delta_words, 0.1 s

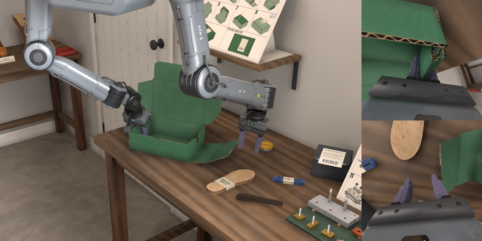R 241 780 1464, -12 99 6, -88 -13 45, 50. L -159 816 1667, 16 88 45, -90 -6 43, 14. Base. Camera 850, 0 42 91, 100 0 0

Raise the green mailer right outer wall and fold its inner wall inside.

R right 6 down 38 away 17 tipnear 1 ccw 2 tipright 4 L left 2 down 2 away 1 tipaway 1 tipleft 2 close 5
